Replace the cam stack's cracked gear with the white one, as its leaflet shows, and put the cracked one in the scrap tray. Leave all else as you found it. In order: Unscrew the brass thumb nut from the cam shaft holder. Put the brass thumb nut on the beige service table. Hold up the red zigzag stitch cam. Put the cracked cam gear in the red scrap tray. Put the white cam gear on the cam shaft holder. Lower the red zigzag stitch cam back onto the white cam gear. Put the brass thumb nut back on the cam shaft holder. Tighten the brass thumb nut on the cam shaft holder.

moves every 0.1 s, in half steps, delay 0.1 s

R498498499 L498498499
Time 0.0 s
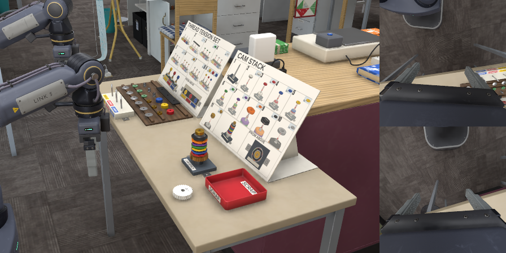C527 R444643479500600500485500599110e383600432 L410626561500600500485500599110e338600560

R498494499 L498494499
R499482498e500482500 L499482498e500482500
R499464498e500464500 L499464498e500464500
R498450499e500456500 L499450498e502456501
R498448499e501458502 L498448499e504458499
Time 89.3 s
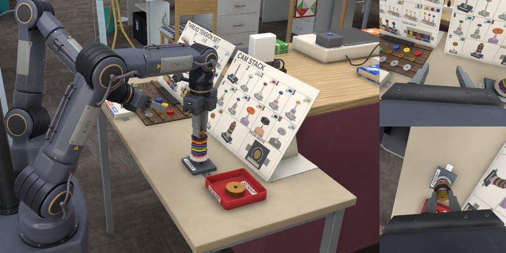C527 R510654538500600500575500567025e449585489 L476651583567550555563500422066e382578587

R497500498500620500500
R497500498500616500500
R498500499500608500500
R498500499500594500510
R498500499500554500508
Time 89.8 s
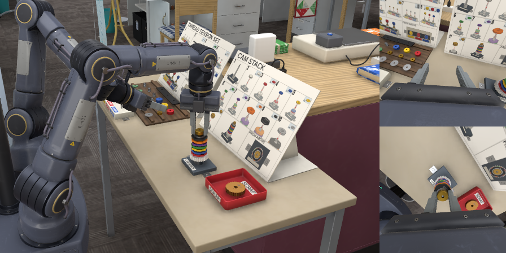C527 R509654538500600500595500468025e445584494 L476651583567550555563500422066e382578587

R498500499500522500500
hold
R498498499500494500500
R498498499500460500500
R498498499500422500500
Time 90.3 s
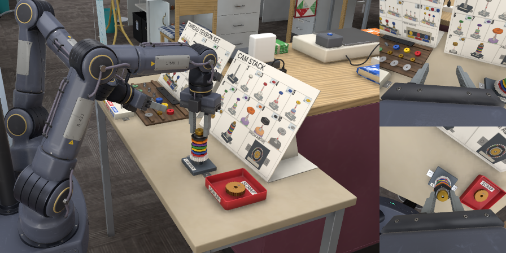C527 R509654538500600500590500457033e445584494 L476651583567550555563500422066e382578587

R498498499500398500500
R498498499500386500500
R498498499500382500500
R497498501500382500500
R498498499500380500500
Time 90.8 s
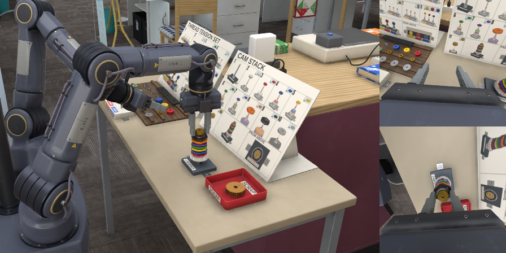C527 R509654538500600500586500551033e449585489 L476651583567550555563500422066e382578587

R498498499500380500500
R498498499500382500500
R498498499500380500500
R498498499500380500500
R498498499500382500500
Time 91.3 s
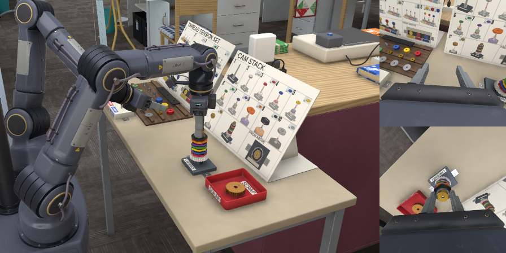C527 R509654538500600500490500600033e453586484 L476651583567550555563500422066e382578587

R498498499500382500500
R498500499500382500500
R498500499500380500500
R498498499500380500500
R497498501500382500500
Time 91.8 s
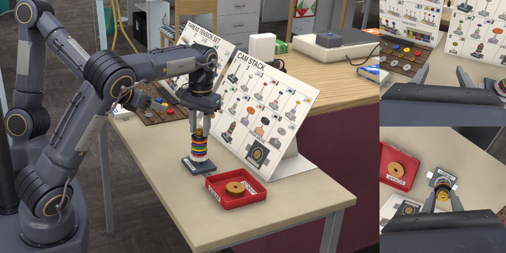C527 R509654538500600500406500535033e457588480 L476651583567550555563500422066e382578587

R497498501500380500500
R498500499500378500500
R498500499500378500500
R498498499500378500500
R498498499500380500500
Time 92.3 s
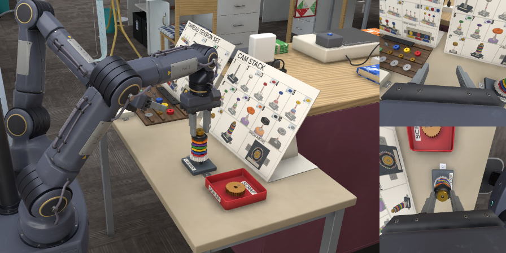C527 R509654538500600500420500440033e460590477 L476651583567550555563500422066e382578587

R498498499500380500500
R498498499500382500500
R498498499501390498500
R497498501501406498466
R497498501500444500500
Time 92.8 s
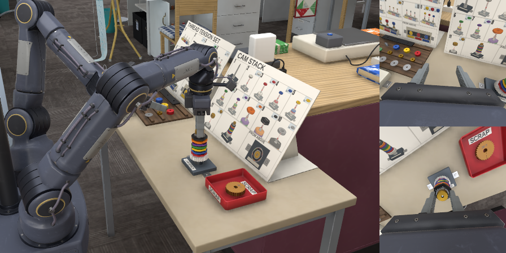C527 R509653538500600500525500403033e465593474 L476651583567550555563500422066e382578587

hold
hold
R498500499500500500500
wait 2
R498500499500540500500
R497500501500580500500
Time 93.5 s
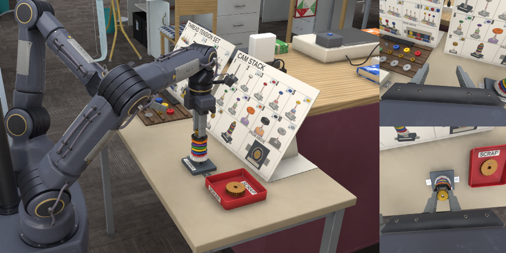C527 R509653538500600500537500407026e465593474 L476651583567550555563500422066e382578587

R497500501500604500500
R497500501500614500500
R498500499500618500500
R498500499500618500500
R498500499500622500500
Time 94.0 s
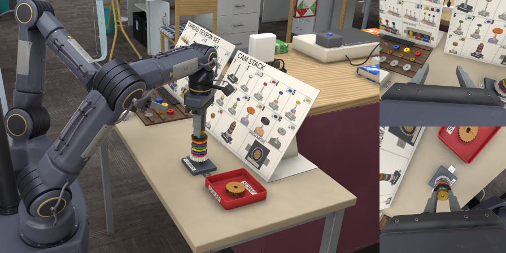C527 R509653539500600500441500419026e461590477 L476651583567550555563500422066e382578587

R498500499500620500500e490496508
R498500499500620500500
R498500499500618500500
R498500499500620500500
R498500499498620499500
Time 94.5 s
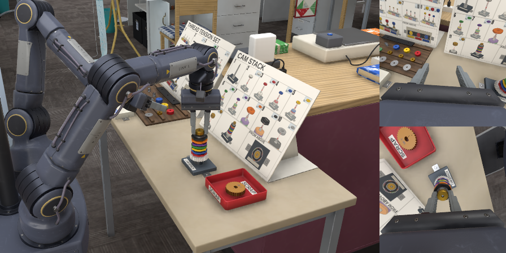C527 R509653539500600500402500517026e458589480 L476651583567550555563500422066e382578587

R498500499498620499500
R498500499500618500500
R497500498500620500500
R497500498500620500500
R497500498500618500500
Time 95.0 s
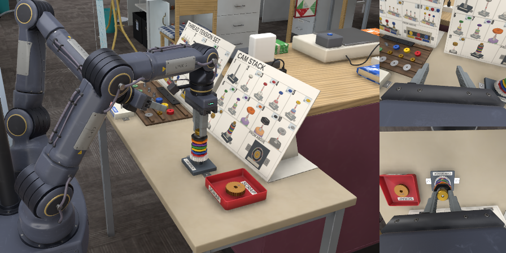C527 R510653538500600500474500596026e454587484 L476651583567550555563500422066e382578587

R497500498498618499500
R497500498498618499500
R497500498500620500500
R497500498500620500500
R497500498500618500500
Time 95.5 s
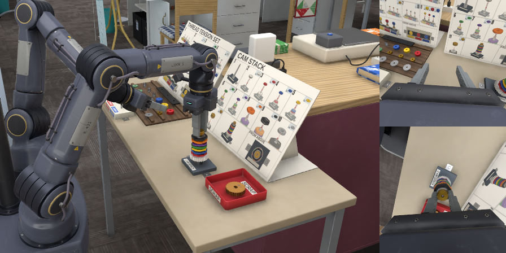C527 R510654538500600500575500566026e449585489 L476651583567550555563500422066e382578587

R497500498500618500500
R497500498500620500500
R496500500500612500500
R496500500500596500500
R497500498500560500500
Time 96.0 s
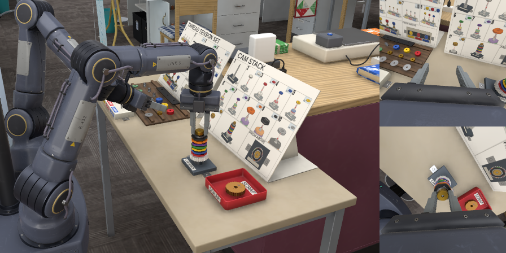C527 R509654538500600500595500468026e445584494 L476651583567550555563500422066e382578587

hold
hold
hold
R497500501500502500510
hold
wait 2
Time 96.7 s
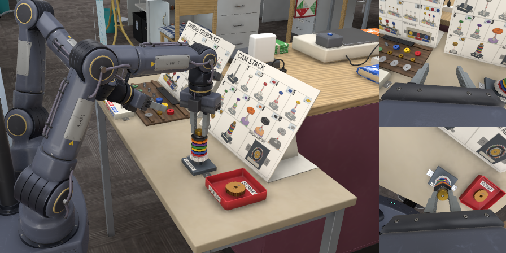C527 R509654538500600500588500453029e445584494 L476651583567550555563500422066e382578587

hold
hold
R499490497500500500540
R499480497
R498460499
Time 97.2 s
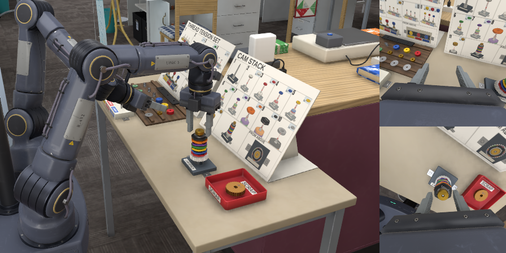C527 R509652538500600500588500453064e445584494 L476651583567550555563500422066e382578587

R498436499
R498422499
R498420499
R497432501
R498450499
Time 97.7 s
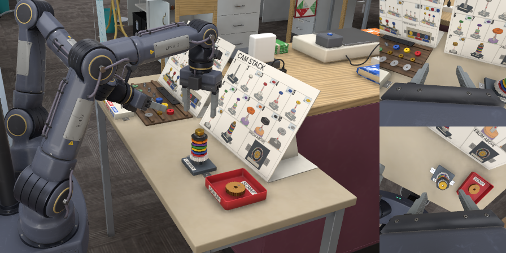C527 R509633538500600500588500453075e445584494 L476651583567550555563500422066e382578587

R498472499
hold
hold
hold
hold
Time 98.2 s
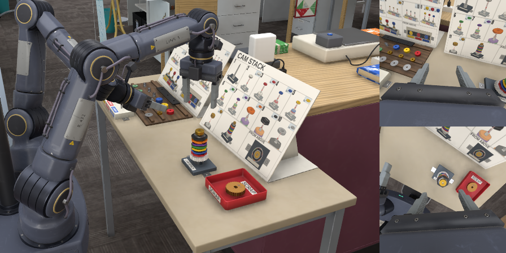C527 R509630538500600500588500453075e445585495 L476651583567550555563500422066e382578587

hold
hold
hold
hold
hold
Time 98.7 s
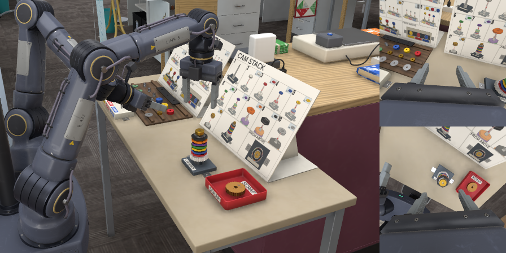C527 R509630538500600500588500453075e445585495 L476651583567550555563500422066e382578587

done
